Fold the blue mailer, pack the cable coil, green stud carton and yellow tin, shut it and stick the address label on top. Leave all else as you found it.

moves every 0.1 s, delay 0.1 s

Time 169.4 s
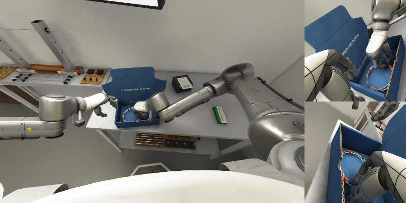C553 R482652332500600500409500541000t518540621i520560622m507549568r489547560e589575333 L444621325513599512442517421048t513482634i525417635m507417635r489416632e349546262 E494553

Rt500499500i499500500
R501499499500500500500i497501500
Rt500499500i499501500
Ri499501500
Rt500498499i500503499
Rt499493500i499509500m500499504r500499503
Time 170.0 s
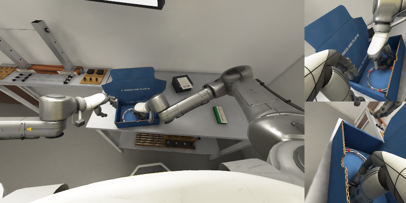C553 R482654332500600500409500541002t517537622i520561623m507549568r489547560e589577332 L444621325513599512442517421048t513482634i525417635m507417635r489416632e349546262 E494553

Rt499492500i499509500m500499506r500497507
Rt499495501i498506501m500500506r500497507
Rm500500507r500498506
Rm500500506r500499504
Rr500500503
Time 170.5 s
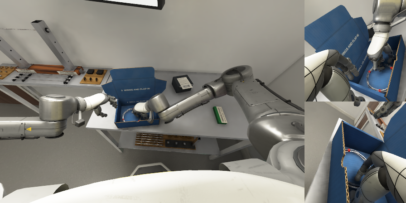C553 R482654332500600500409500541013t516530622i518571623m507548575r489544568e589577332 L444621325513599512442517421048t513482634i525417635m507417635r489416632e349546262 E494553

Rm500500502
hold
hold
Rm500500501
R502499500
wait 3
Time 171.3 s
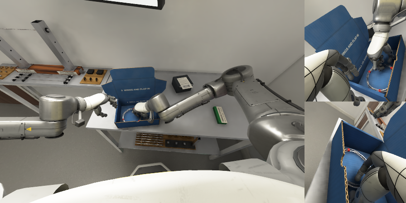C553 R482654332500600500409500541013t516530622i518571623m507547580r489544571e589576332 L444621325513599512442517421048t513482634i525417635m507417635r489416632e349546262 E494553

R501501499
Rt500502500i500499500
Rt501505500i501496501
R501501499t501505500
Rt501505500i500495500
Rt501505500i500495500
Rt501505500i500495500
Rt501505500i501496500
